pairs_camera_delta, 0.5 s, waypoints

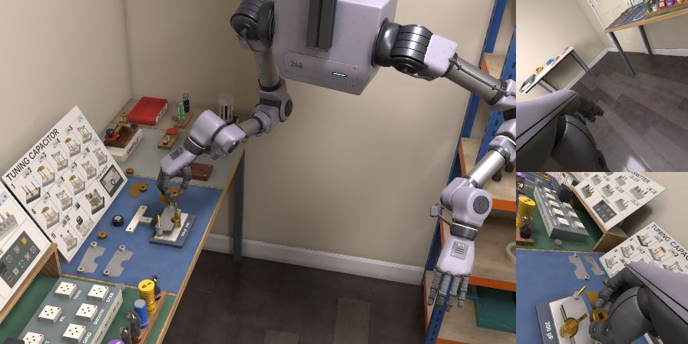R -241 59 1730, -8 84 54, -90 17 -39, 19, tips 15 30 124, 22 63 125, 5 65 125, -12 43 56, -28 40 51. L 447 283 1462, -4 83 55, 43 -49 76, 96, tips 15 12 123, 26 -105 124, 5 -106 125, -16 -106 122, -40 -102 103. Base. Camera 1158, 4 -83 -56

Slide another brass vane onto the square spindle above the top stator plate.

R: position x=+4 y=+15 z=-7 rotation rx=+0.2 ry=-0.2 rz=+0.1 grip=-15 thumb thumb_x=+1 thumb_y=+8 thumb_z=-2 index index_x=+0 index_y=-4 index_z=-1 middle middle_x=+0 middle_y=-4 middle_z=-2 ring ring_x=+0 ring_y=+0 ring_z=+0 little little_x=+0 little_y=+0 little_z=+0 | L: position x=-1 y=+0 z=+1 rotation rx=+0.1 ry=+0.0 rz=+0.1 | base forward=+0 left=+0 turn_left=+0.0
